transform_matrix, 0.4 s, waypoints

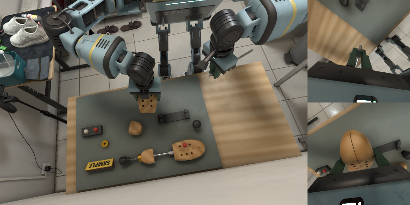R 514 -185 112, 6 -4 -100, 7 100 -4, 77. L 465 75 181, 9 5 -99, -88 -47 -10, 15. Base. Camera 793 -101 787, -35 -8 -93, 4 99 -10
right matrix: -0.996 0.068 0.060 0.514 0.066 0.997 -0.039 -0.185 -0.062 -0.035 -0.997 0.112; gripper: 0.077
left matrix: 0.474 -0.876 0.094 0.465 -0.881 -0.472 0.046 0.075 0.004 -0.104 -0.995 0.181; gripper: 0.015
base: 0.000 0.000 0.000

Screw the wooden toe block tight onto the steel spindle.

right matrix: -0.768 -0.633 0.095 0.520 -0.606 0.766 0.214 -0.155 -0.208 0.107 -0.972 0.132; gripper: 0.067
left matrix: 0.473 -0.876 0.094 0.465 -0.881 -0.471 0.047 0.055 0.003 -0.105 -0.995 0.182; gripper: 0.000
